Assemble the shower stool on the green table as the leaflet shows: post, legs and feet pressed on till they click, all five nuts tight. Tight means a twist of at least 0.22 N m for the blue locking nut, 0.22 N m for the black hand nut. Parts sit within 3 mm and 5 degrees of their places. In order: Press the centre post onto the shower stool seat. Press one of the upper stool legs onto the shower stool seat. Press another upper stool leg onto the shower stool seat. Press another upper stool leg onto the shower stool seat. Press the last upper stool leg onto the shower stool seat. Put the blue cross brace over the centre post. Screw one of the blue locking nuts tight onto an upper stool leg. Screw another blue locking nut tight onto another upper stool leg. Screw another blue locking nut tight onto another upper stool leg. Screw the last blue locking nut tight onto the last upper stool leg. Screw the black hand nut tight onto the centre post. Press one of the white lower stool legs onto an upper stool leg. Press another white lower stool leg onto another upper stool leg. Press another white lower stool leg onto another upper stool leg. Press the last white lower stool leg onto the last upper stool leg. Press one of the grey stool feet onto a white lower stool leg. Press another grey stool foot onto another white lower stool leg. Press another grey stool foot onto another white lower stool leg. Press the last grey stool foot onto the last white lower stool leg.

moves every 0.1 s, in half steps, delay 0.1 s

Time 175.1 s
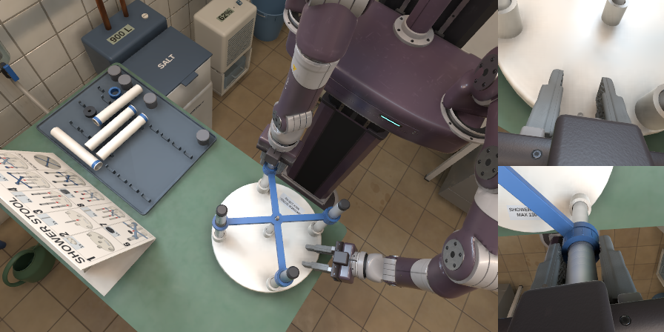C565 R534695341500600499419500559037e536569350 L562734291419554524528500596036e608634273

R496504498502616501500
R496504498500616500500
R498504499501616498500e496502485 Le497504501
R498504499501618498500e491500472 Le498504499
R497504501501618498500e491500470 Le496504498
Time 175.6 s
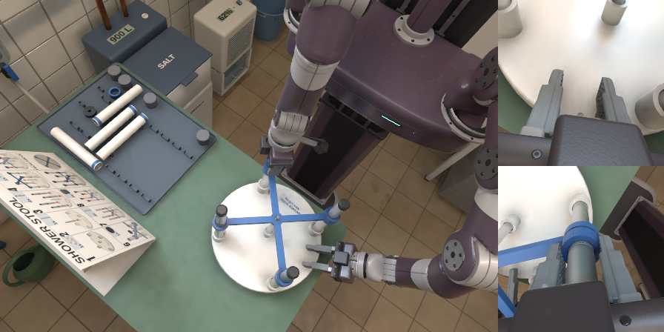C565 R534695340500600499509501600037e535569349 L562734291419554524529500596036e609634272

R497504501501618498500
R497504501501618498500
R497504501500616500500
R497504503498616499500
R498504504500608500500
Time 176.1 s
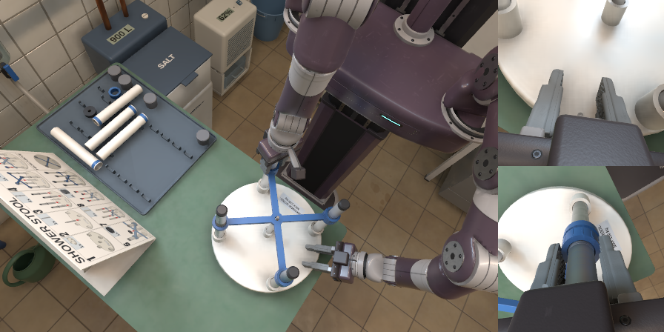C565 R534695340500600499591500543037e534568344 L562734291419554524528500596036e608634272

R498504504500570500500
hold
hold
hold
R498504504500504500511
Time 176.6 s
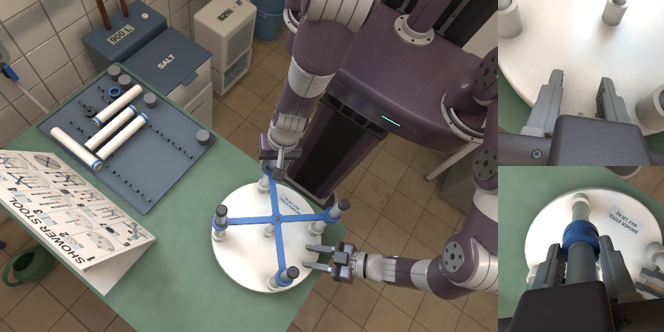C565 R533695340500600499600500504037e534568343 L562734291419554524528500596036e608634272

hold
hold
hold
R499502502498494499500
R501502503500456500500
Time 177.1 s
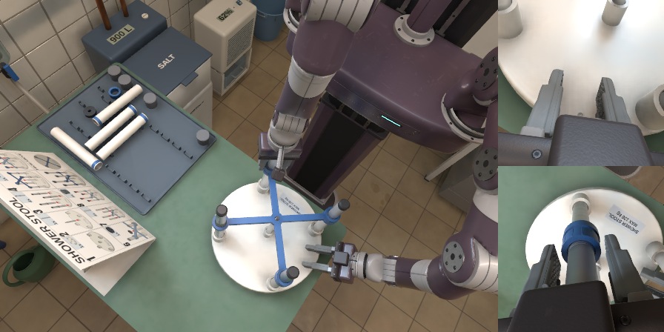C565 R533695340500600499600500504048e534568343 L562734291419554524528500596036e608634272

R499504502500414500500
R499504502500394500500
R497504501500390500500
R497504501500388500500
R499504502501388498500
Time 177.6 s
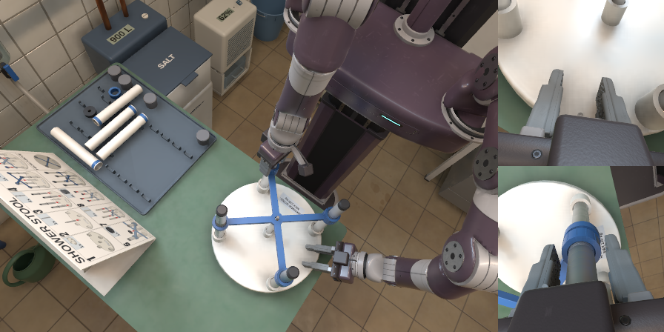C565 R533695340500600499565501576048e534568345 L562734291419554524529500596036e608634272

R499504502501388498500
R499504502500390500500
R499504502500388500500
R499504502500388500500
R498504499500388500500
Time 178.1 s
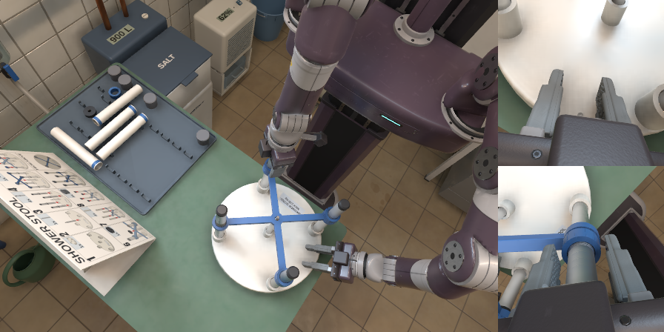C565 R534695341500600499468501595048e535569349 L562734291419554524529500596036e608634272

R497504501502390501500
R497504501502390501500
R499504502500390500500
R500504500500390500500
R498504499500388500500
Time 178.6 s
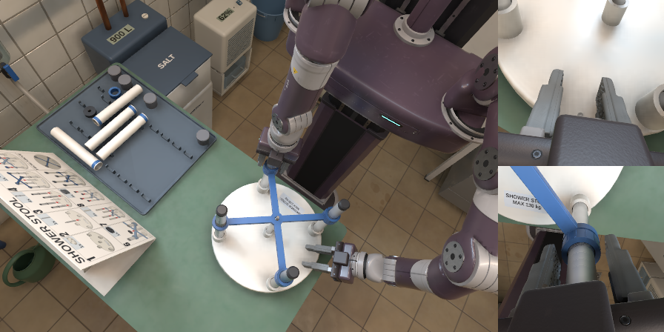C565 R534695340500600499402500521048e535569350 L562734291419554524528500596036e608634272

R498504499501388503500
R497504501501390503500
R497504501500388500500
R498504499500388500500
R498504499500390500500
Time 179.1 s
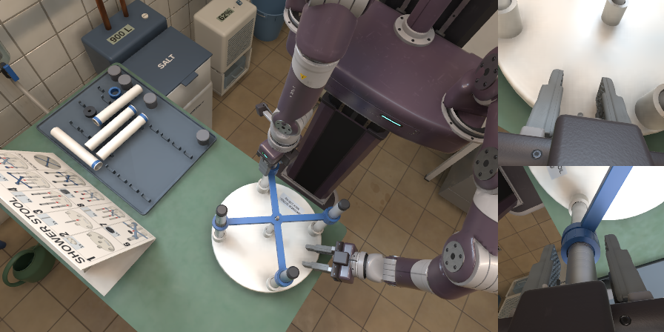C565 R533695340500600499432499427048e535569350 L562734291419554524529500596036e608634272

R498504499499390502500
R498504499499390502500
R500504500500388500500
R498504499500388500500
R498504499499388502500
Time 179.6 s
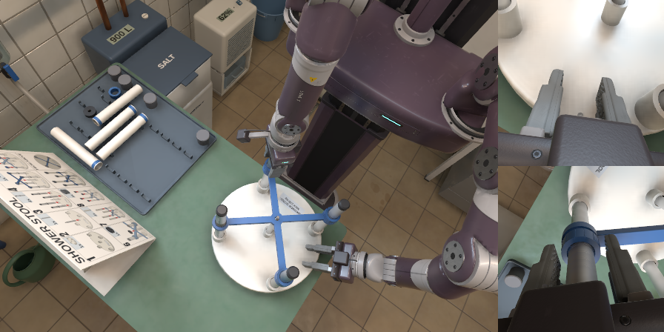C565 R534695341500600499528499404048e535569350 L562734291419554524529500596036e608634272

R498504499499390502500
R498504499500398500500
R499504497500436500500
R498504499500476500500
R498504499
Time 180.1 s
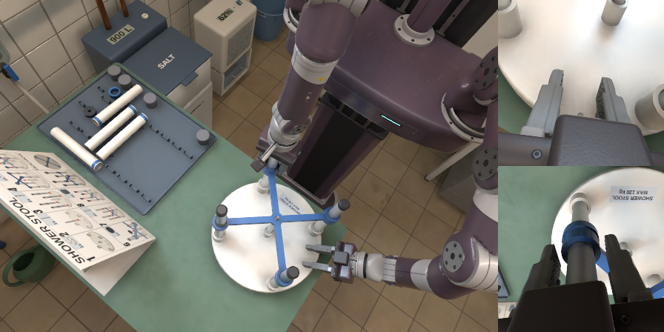C565 R534695340500600499589500454048e535569350 L562734291419554524528500596036e608634272

hold
R498504499498502499482
hold
hold
hold
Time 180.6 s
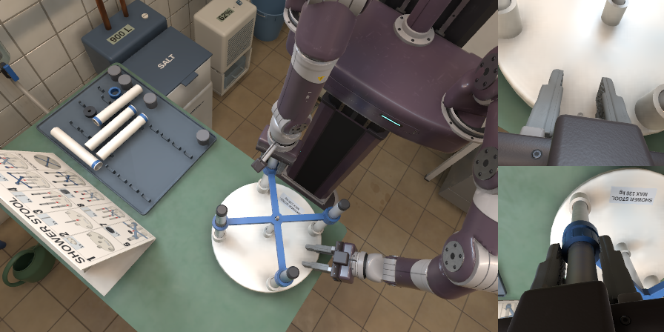C565 R534695341500600499589499455037e535569351 L562734291419554524529500596036e608634272

R498504499500510500500
R498504499500548500500
R498504499500590500490
R498504499500612500500
R498504499500616500500
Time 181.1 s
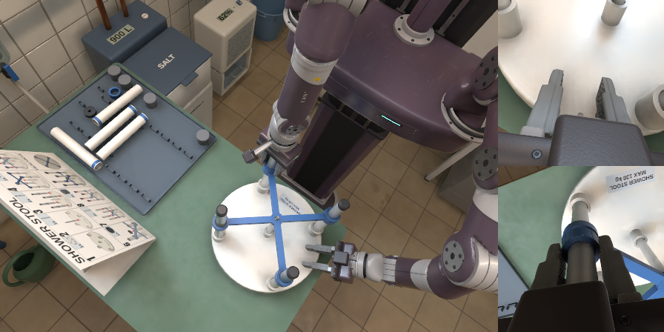C565 R533695341500600499563499422037e535569350 L562734291419554524529500596036e608634272

R498504499499618502500
R498504499499618502500
R498504499499616502500
R500504500500616500500
R500504500500618500500
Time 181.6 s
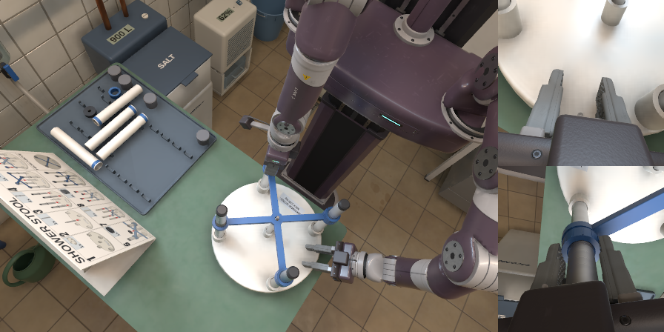C565 R533695341500600499466499406037e535569351 L562734291419554524529500596036e608634272

R498504499500618500500
R499504497500616500500
R499504497500616500500
R499504497500616500500
R499504497500616500500
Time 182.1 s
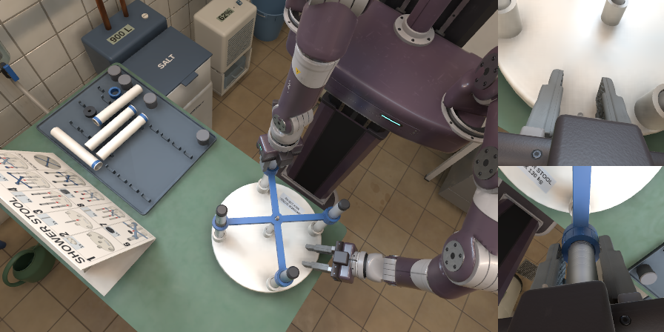C565 R533695341499600499402499482037e536569351 L562734291419554524529500596036e608634272

R499504497500618500500
R499504497500616500500
R498504499500616500500
R498504499500618500500
R498504499500618500500e495502487 Le497504501
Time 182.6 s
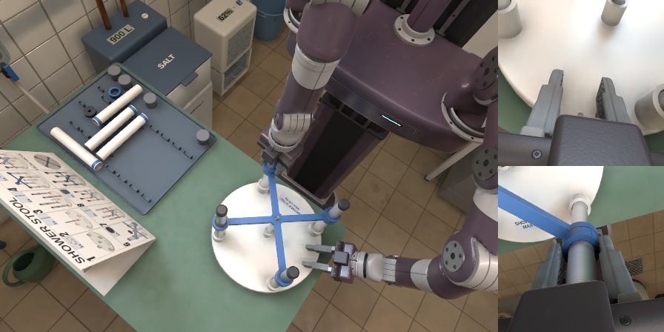C565 R534695341499600500434500575037e536569351 L562734291419554524529500596036e608634272

R498504499500616500500
R496504498500616500500
R498504499500616500500
R498504499498618499500
R497504501498616499500
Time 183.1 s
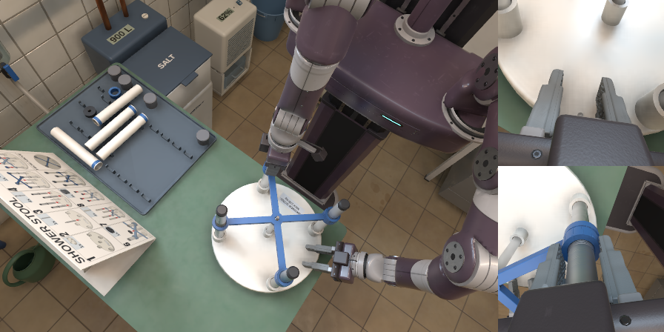C565 R534695340500600500531500595037e535569349 L562734291419554524529500596036e608634272

R497504501501616498500
R497504501501618498500
R499504502498618499500
R499504502498610499500
R499504502498570499500
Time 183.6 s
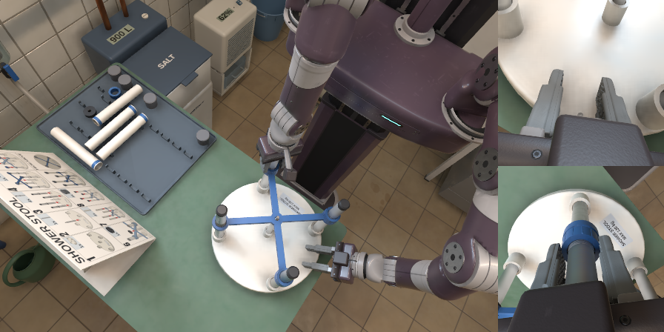C565 R533695340500600499597500522037e535569350 L562734291419554524529500596036e608634272

R501504503500530500500
hold
hold
R501504503498504499511
hold
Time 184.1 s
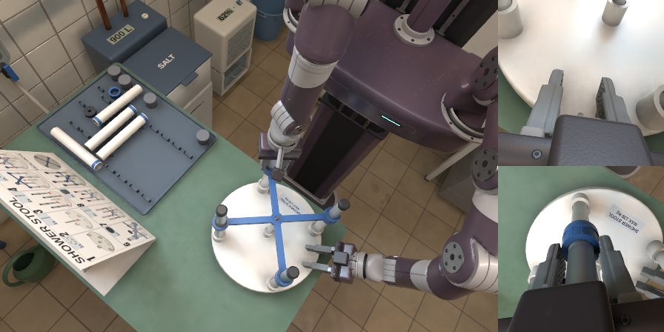C565 R533695340500600499600500502038e535569350 L561734291419554524529500596036e608634272

hold
R501504503500502500500
R501504503500496500500
R499504502500460500500
R499504502498422499500
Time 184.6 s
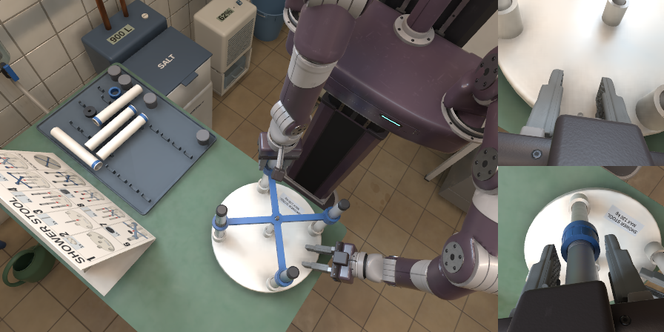C565 R533695340500600499600500504048e535569350 L561734291419554524528500596036e608634272

R500504500498402499500
R500504500500396500500
R498504499500396500500
R498504499500396500500
R498504499500396500500e501506507
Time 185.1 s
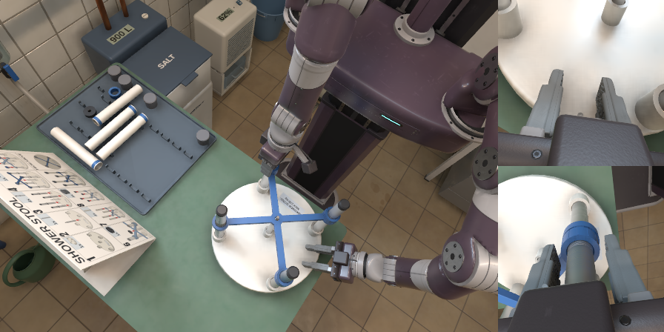C565 R534695341500600500563500578048e535569350 L562734291419554524529500596036e608634272

R497504501500398500500e504506517 Le495504502
R497504501500398500500e505508519 Le496504505
R499504502500396500500e502506510
R499504502500396500500e504508515 Le496504505
R500504500501396498500e503508512
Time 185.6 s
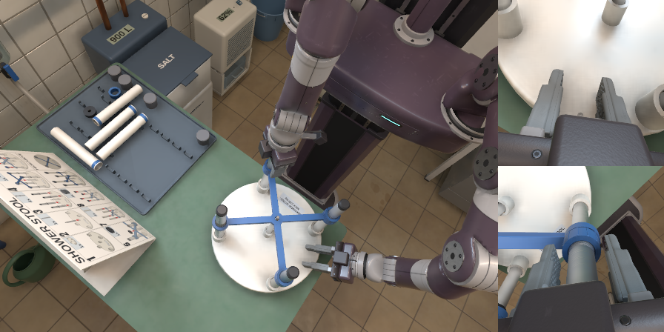C565 R533695341500600499463500593048e536569353 L562734291419554524529500596036e608634272

R499504502503398499500
R497504501500404500500
R498504499500438500500
hold
hold
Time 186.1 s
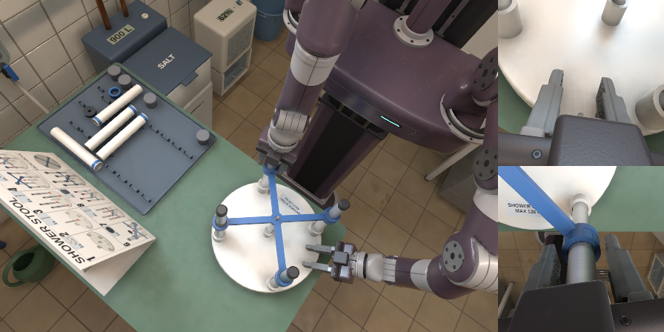C565 R533695340500600500409500542048e536570354 L562734291419554524528500596036e608634272

hold
R500504500500502500483
hold
hold
hold
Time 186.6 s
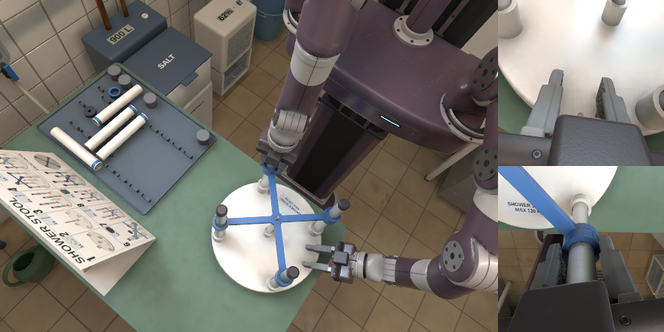C565 R533695340500600500409500542037e536570354 L562734291419554524529500596036e608634272

R499504502500524500500
R499504502500566500490e502506510 Le496504505
R500504500500596500500
R500504500500606500500e500506504 Le496504505
R500504500501608498500
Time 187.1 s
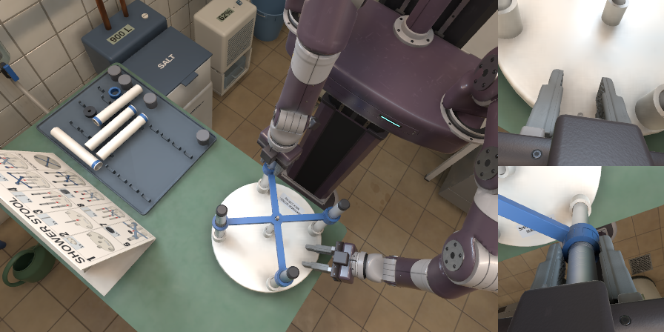C565 R533695340499600499432500573037e537570355 L562734291419554524528500596036e608634272

R500504500501608498500e498504495
R500504500500608500500e499502493
R500504500500608500500
R502504501500608500500e498502490
R500504500500610500500
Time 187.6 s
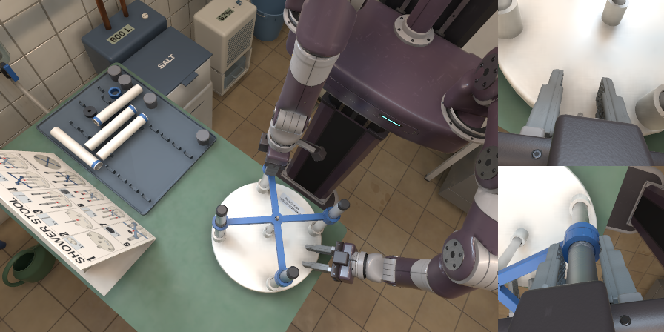C565 R533695340500600499530501595037e536570354 L562734291419554524528500596036e608634273

R500504500500610500500
R500504500501612498500
R500504500498612499500
R499504502498612499500
R498504504501586498500
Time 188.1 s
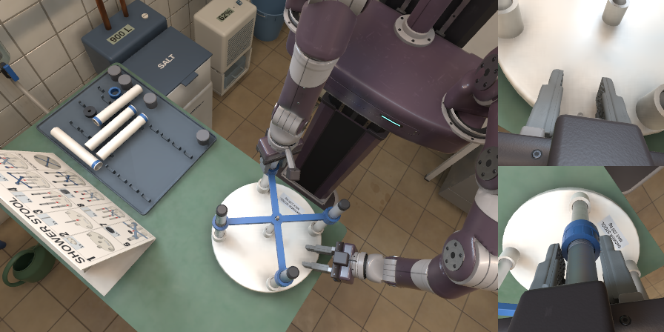C565 R534695340500600499595500530038e536569352 L562734291419554524528500596036e609634273

R499504502500548500500
hold
hold
R500504500500504500512
hold
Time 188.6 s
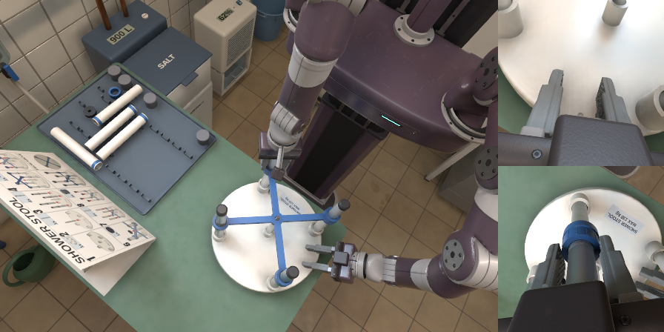C565 R534695340501600499600499503043e535569351 L562734291419554524528500596036e609634273

hold
R498504499499504502500
R498504499499500502500 L502504501
R500502500500482500500 L513490499
R500502500498462499500 L526472496503498497500
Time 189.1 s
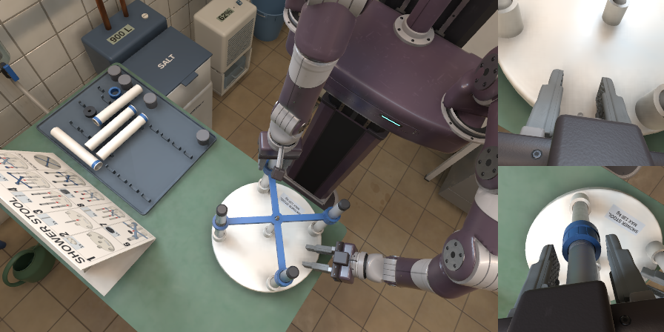C565 R533695340500600499600500504050e535569351 L562734291419554524528500596036e609634273

R500502500497440501500 L534460493514484498500
R497500501497422501500 L536462494528468495500
R499500502499414502500 L536470498540454494500
R497498501499414502500 L535476505547446492500
R499492502500416500500e502496514 L537480510551442494500
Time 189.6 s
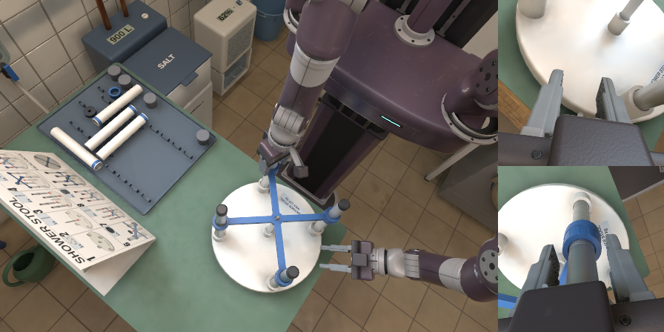C565 R534695340500600498577502564050e536569352 L571726289417553514502477597036e619627269

R499480502503424499500e506486527 L540484518551442494500
R500446504503452499500 L542488523552442492500
R500412504503484499500 L543492527550442491500
R498400504 L541496531550442491500e559504511
R498404504 L540498533549444493500
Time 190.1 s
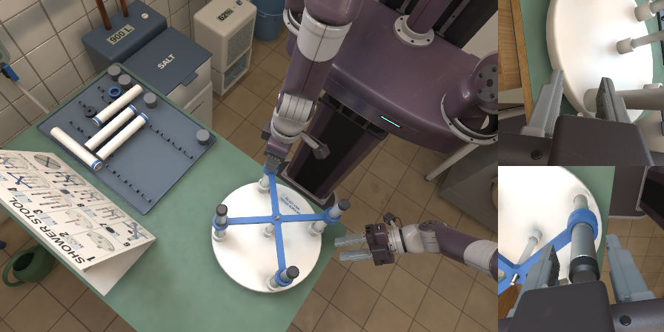C565 R534684340500600499541500591050e537560360 L581722293418557496457442569036e635625271

R499422502 L537500536549442493500
R499442502 L536500538549442493500
R499468502 L535500539549442493500
L534502541549442493500
L534504541549440493500
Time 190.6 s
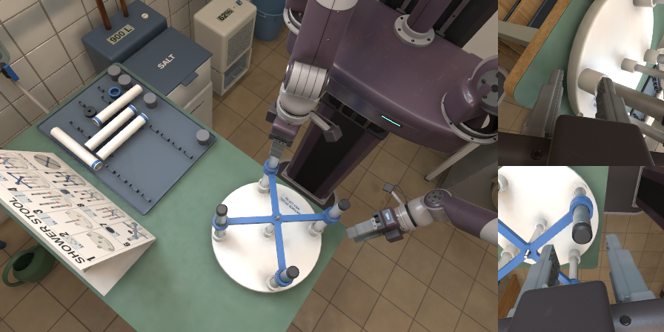C565 R533666340501600500542500591050e540546370 L593722303429568481431428500036e651627277

L532504542549440493500
L529504543548440495500
L528504545550440496500
L529504548550440496500
L527504547551438494500
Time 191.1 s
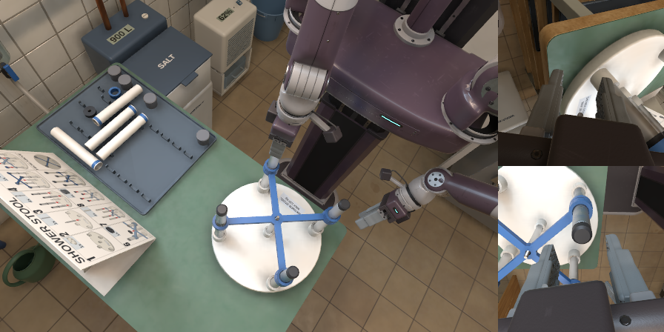C565 R534666340501600500542500591050e540546370 L601723314444580479448446434036e665629288

L525502548550438496500
L527502549550440496500
L523502552552440497500
L523502552552440497500
L521500551552440497500
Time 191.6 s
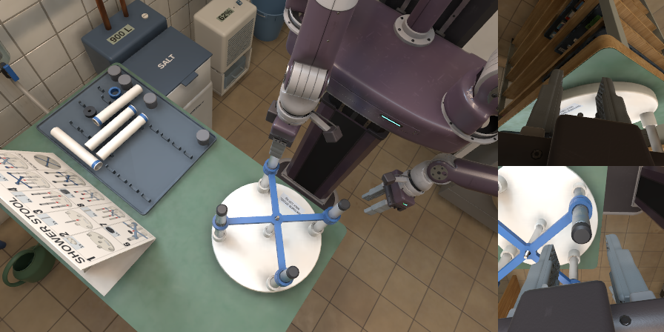C565 R534666340501600500542500591050e540546370 L607724326455589489490482402036e677629301

L522498549553440499500
Re501500498 L523494547553440499500e535488535
L522492545553438499500
L522490538552438501500
L522486534551438503500
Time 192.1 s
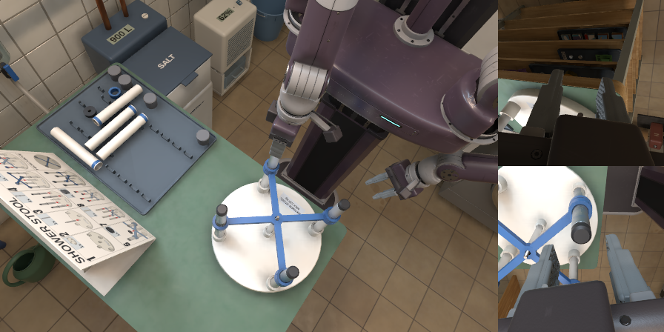C565 R534666340501600500542500591050e540546370 L613722339456590508550532419036e686626313

L521484527549438504500
L518480519549436504500
L520478509548434506500
L519476502545434507500
L517474492542434508500
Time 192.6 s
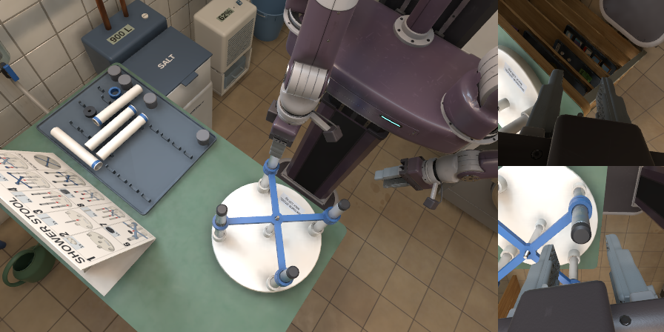C565 R534666340501600500542500591050e540546370 L618717343444581516579558481036e693618323

L515472487540434509500
L513472480537436510500
Re499500502 L512472473535436511500e496462524
L513472466535436511500
L514470463534436513500
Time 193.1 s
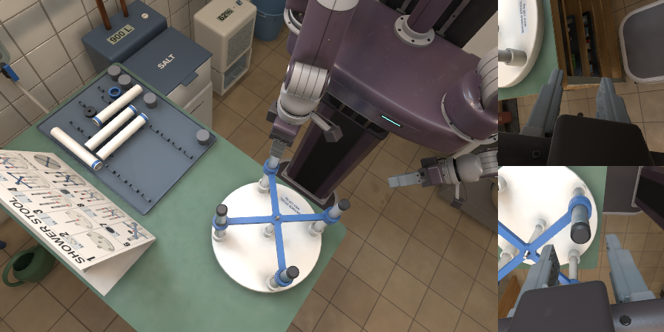C565 R534666340501600500542500591050e540546370 L623709338431572505565559548036e696608330

L516470459532436512500
L518470455534438513500
L519472452535438515500
L521472448535436515500
L523470447538436517500
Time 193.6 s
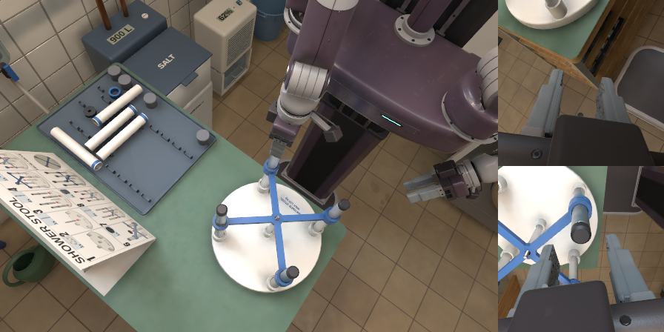C565 R534666340501600500542500591050e540546370 L628702326425564485517540590036e697601332

L525470448540436518500
L524474451537444514500
L521476457534452513500
L514482469526464511500
L509488480516476507500
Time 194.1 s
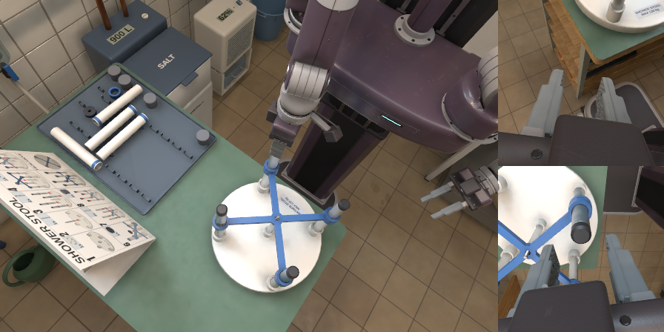C565 R534666340501600500542500591050e540546370 L634695313429563469465506594036e697593328

L502494490509488504500
L499496497
hold
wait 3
L496500500
R496500500
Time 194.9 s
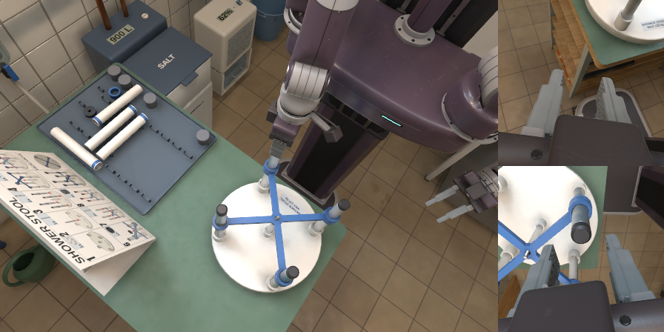C565 R534666340501600500542500591050e540546370 L635694311429563467458500591036e697592327

L496500500
hold
hold
hold
B501494500
B502482500
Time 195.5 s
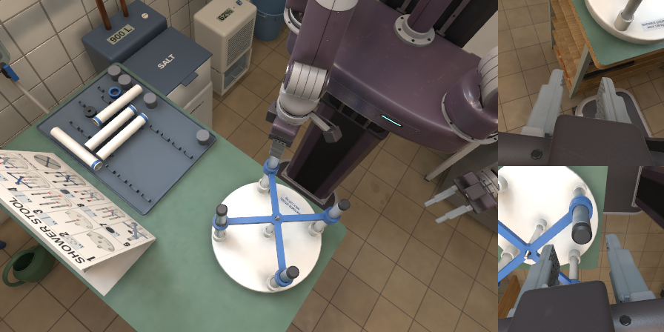C565 R533666340501600500542500591050e540546370 L635694311429563467458500591036e697592326

B504469500
B506457500
B508447500
B508440500
B508437500
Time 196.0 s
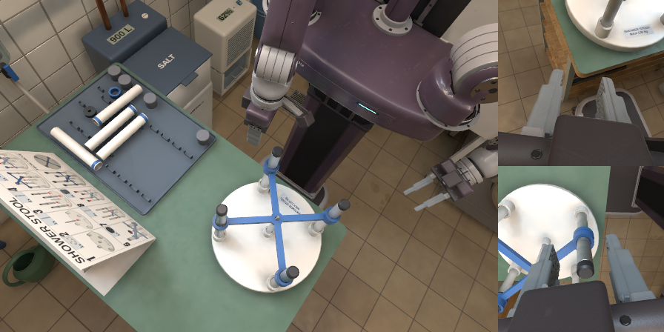C565 R518666349500600500542500591050e524546379 L619694320429563467458500591036e681592336

B508438500
R503498497 L503500499 B508442500
B507450500
B506459500
R503500497502500501500 B504471500
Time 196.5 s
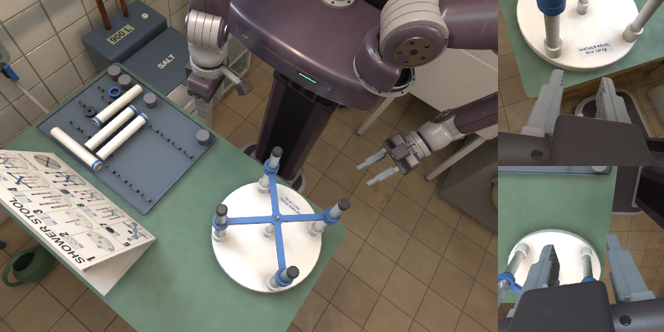C565 R492666364501600500542500591050e497546394 L594694335429563467458500591036e654592351

B502484500
R506498496
hold
hold
hold
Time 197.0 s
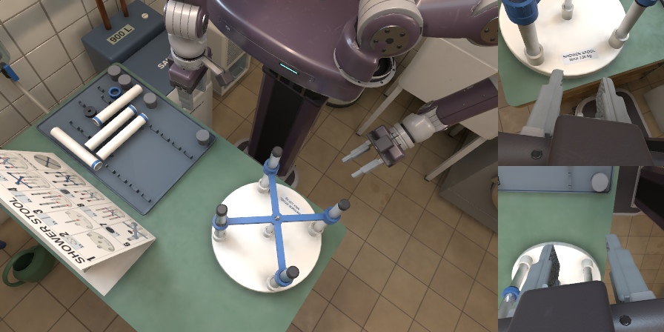C565 R483666369501600501542499591050e490546398 L585694339429563467458500591036e647592355

hold
hold
R495506502 L497504501
R500518500e501520498 L500520500e501520498
R501534498e501536498 L501536498e500536500
